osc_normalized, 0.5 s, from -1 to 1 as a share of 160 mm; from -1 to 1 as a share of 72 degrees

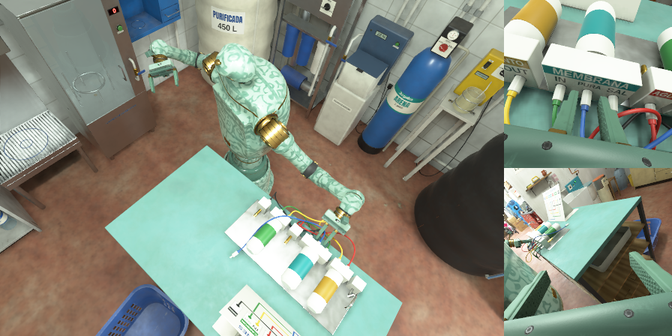R 331 -286 217, 33 89 -31, 86 -41 -29, 110. L 108 677 57, 77 20 -60, 24 -97 -1, 28. Base. Camera 636 741 1186, -36 -38 -85, -82 56 9

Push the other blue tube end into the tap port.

[0.000, 0.000, 0.000, 0.000, 0.000, 0.000, -1.00, 0.250, -0.202, 0.448, -0.019, 0.037, -0.043, 0.50, 0.000, 0.000, 0.000]
